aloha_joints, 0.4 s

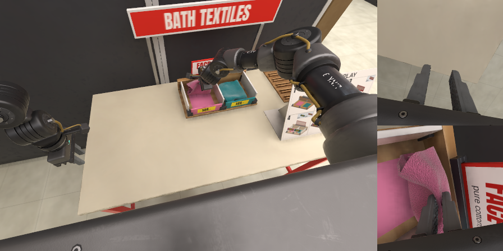R joints 83 21 -119 69 -31 -25 -136, 746 -213 121, 64 2 -76, 76 3 64, 9. L joints 96 50 -117 126 -70 -9 79, 401 328 172, 0 0 -100, -99 -11 0, 30. Torso joints 860. Base. Head -12 58. Camera 118 -14 721, 52 -11 -85, -21 -98 0
[1.684, 0.878, -2.036, 2.202, -1.224, -0.159, 1.387, 0.27, 1.452, 0.365, -2.076, 1.207, -0.540, -0.443, -2.376, 0.08, 0.860, 0.000, 0.000, 0.000, -0.208, 1.014]

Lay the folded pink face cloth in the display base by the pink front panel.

[1.683, 0.878, -2.036, 2.201, -1.224, -0.159, 1.387, 0.27, 1.393, 0.367, -2.076, 1.229, -0.605, -0.405, -2.332, 0.05, 0.860, 0.000, 0.000, 0.000, -0.208, 1.013]
